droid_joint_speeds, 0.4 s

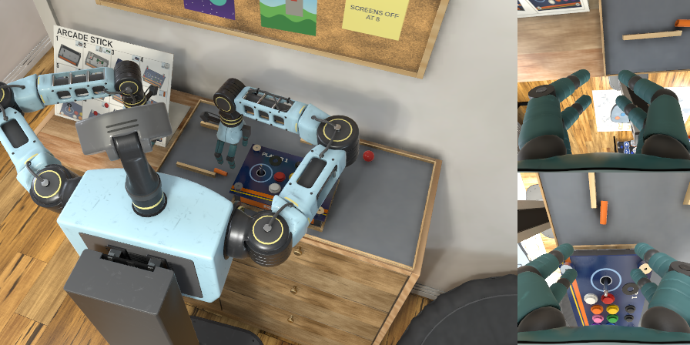R joints 99 26 -98 102 98 -83 82, 431 -35 134, -1 3 -100, 99 -12 -2, 70, tips 18 -43 129, 19 44 129, -19 44 129, -19 -44 129. L joints 111 60 -103 124 -79 88 -37, 391 205 174, 0 0 -100, -17 -99 0, 33, tips 18 25 131, 19 -24 132, -19 -24 131, -19 24 131. Torso joints 809. Base. Camera -392 -354 1227, 57 17 -81, 26 -96 -1

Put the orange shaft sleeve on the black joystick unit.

[-0.21, -0.16, -0.21, -0.16, -0.20, 0.23, 0.10, 0.69, 0.000, 0.041, -0.039, 0.000, -0.036, -0.037, 0.000, -0.038, -0.036, 0.000, 0.038, -0.037, 0.00, 0.03, 0.00, 0.02, -0.01, 0.00, -0.02, 0.71, 0.000, 0.000, 0.000, 0.000, 0.000, 0.000, 0.000, 0.000, 0.000, 0.000, 0.000, 0.000, -0.006, 0.000, 0.000, 0.000]
